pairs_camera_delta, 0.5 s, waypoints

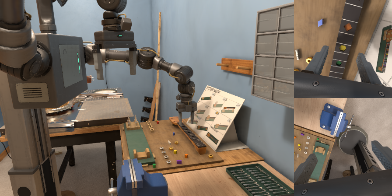R -89 -75 647, 4 97 23, -73 19 -66, 110. L 228 142 1241, 4 97 23, 98 -8 16, 58. Base. Camera 1417, -4 -97 -23

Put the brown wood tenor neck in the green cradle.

R: position x=+0 y=+0 z=+0 | L: position x=+2 y=+56 z=+13 | base forward=+0 left=+0 turn_left=+0.0
